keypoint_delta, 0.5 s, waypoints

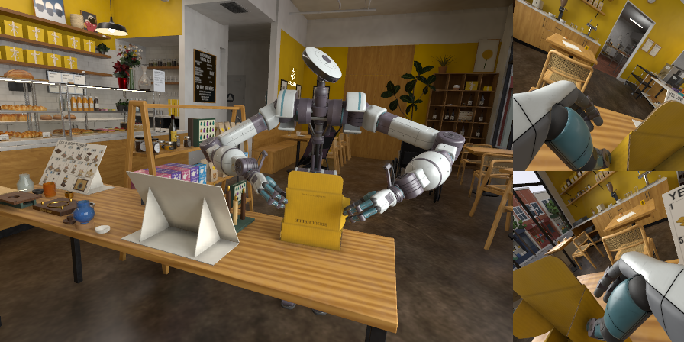R 126 356 1155, 83 50 -26, -30 -1 -95, 40, tips 21 29 153, 30 89 154, 6 89 154. L 354 358 1048, -83 50 24, 29 1 96, 44, tips 21 -26 153, 30 -90 155, 5 -90 155. Base. Camera 530, 1 21 98, 100 -4 0

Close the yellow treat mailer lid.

R534500490496501485505501513t501508500i500493500m500495500 L500500500499500496501500505t500500501m500500500 B500500500
